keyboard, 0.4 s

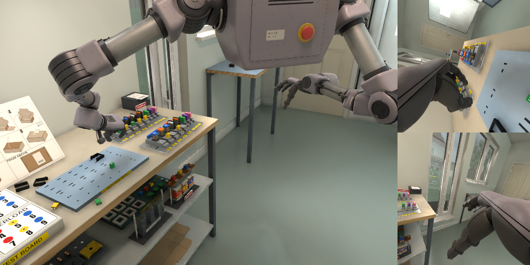R 351 444 1244, -49 81 33, -7 -42 91, 96, tips 15 -12 123, 26 105 124, 5 106 125, -16 106 122, -40 102 103. L -367 549 1109, -26 82 51, -76 16 -63, 18, tips 15 -24 124, 22 -69 125, 5 -44 74, -11 -40 66, -27 -38 59. Base. Camera 655, -1 44 90, 100 3 0

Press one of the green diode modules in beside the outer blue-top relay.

L> x1 B 13 -10 2.1
